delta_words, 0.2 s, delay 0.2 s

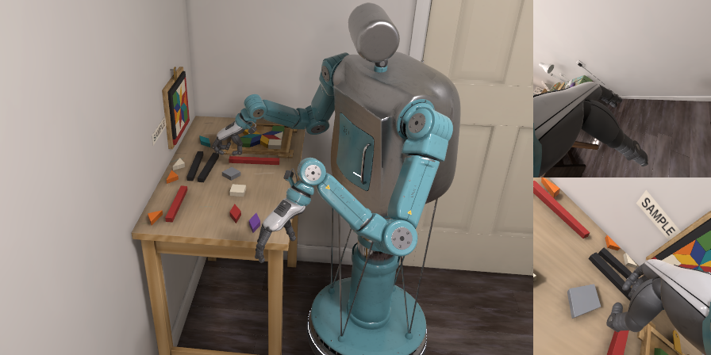R -147 992 1763, 1 100 0, -99 1 13, 18, tips 17 24 107, 17 69 107, 6 44 74. L 21 904 1118, 0 100 0, 76 0 66, 96, tips 15 12 123, 21 -106 124, 4 -106 125. Base. Camera 1052, 0 53 85, 100 0 0

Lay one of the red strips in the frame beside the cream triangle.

R left 73 near 110 tipaway 0 open 1t500500499i500501500m499500500 L right 0 tipaway 0
